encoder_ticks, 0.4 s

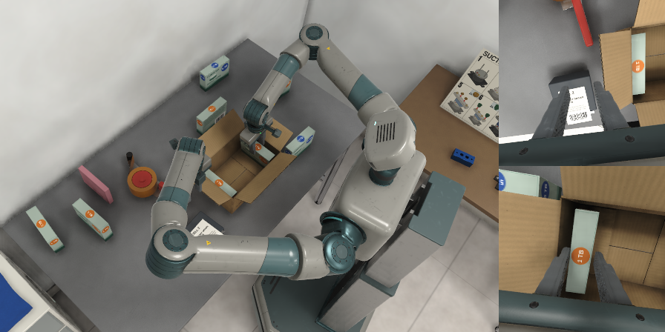R joints 95 30 -105 120 -91 87 -80, 488 -141 121, -3 -17 -98, 17 97 -18, 41. L joints 114 40 -114 114 103 -76 59, 546 200 222, 0 0 -100, -17 -99 0, 41. Torso joints 716. Base. Camera 125 760 1574, 20 -48 -86, -85 -51 8
3125,2386,857,3412,1009,3041,1136,41,3345,2506,751,3349,3226,1186,2717,41,716,0,0,2048

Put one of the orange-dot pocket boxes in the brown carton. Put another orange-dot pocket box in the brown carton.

3209,2400,907,3388,1128,3072,1267,46,3345,2506,752,3348,3227,1185,2716,41,715,0,0,2048
